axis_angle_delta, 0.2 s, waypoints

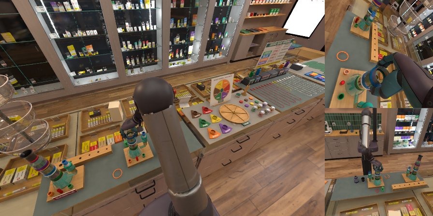R 532 102 216, 1 0 -100, 39 92 0, 47, tips 15 15 124, 24 77 125, 6 77 125, -10 43 56, -22 42 51. Base. Camera 19 120 866, 68 -31 -66, -41 -91 0

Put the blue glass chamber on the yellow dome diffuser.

position: 0.0 0.0 0.0; gripper: 3.4; thumb: 0.0 0.1 0.0; index: 0.0 -0.1 0.0; ring: 0.0 -0.1 0.0; little: 0.1 0.0 0.0
base: 0.0 0.0 0.0
